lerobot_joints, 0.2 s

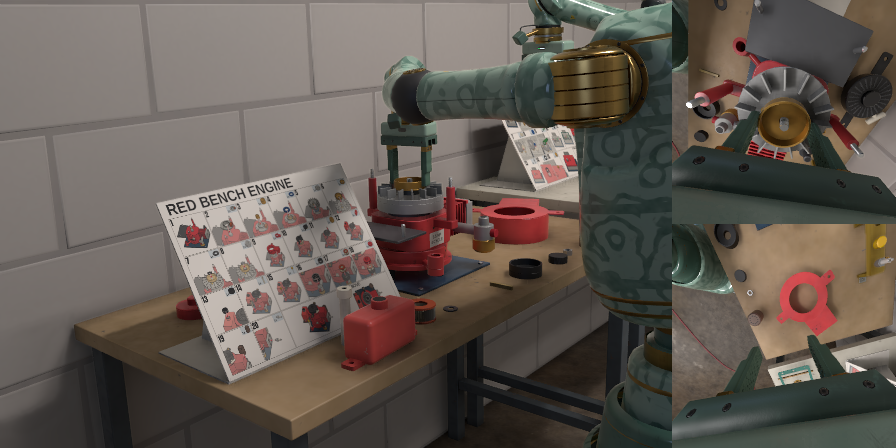R joints 110 66 -80 96 153 -143 2, 467 -405 1111, 0 0 -100, 100 -10 0, 64. L joints 94 -1 -82 54 120 -115 8, 575 -11 966, 0 0 -100, 100 9 0, 67. Torso joints 302. Base. Camera -383 1244 1263, 66 -71 -24, -74 -67 -5
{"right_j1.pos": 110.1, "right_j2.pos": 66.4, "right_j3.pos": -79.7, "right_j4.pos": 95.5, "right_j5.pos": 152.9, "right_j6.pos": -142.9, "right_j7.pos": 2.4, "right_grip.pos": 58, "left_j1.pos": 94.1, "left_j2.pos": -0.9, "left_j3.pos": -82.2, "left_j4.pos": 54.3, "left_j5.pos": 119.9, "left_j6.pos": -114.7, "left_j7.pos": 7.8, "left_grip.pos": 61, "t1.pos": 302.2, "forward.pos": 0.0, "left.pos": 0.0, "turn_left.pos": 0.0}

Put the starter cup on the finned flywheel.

{"right_j1.pos": 110.1, "right_j2.pos": 66.4, "right_j3.pos": -79.7, "right_j4.pos": 95.6, "right_j5.pos": 152.9, "right_j6.pos": -142.9, "right_j7.pos": 2.4, "right_grip.pos": 58, "left_j1.pos": 94.1, "left_j2.pos": -1.1, "left_j3.pos": -82.2, "left_j4.pos": 53.9, "left_j5.pos": 119.9, "left_j6.pos": -114.8, "left_j7.pos": 7.7, "left_grip.pos": 70, "t1.pos": 302.2, "forward.pos": 0.0, "left.pos": 0.0, "turn_left.pos": 0.0}
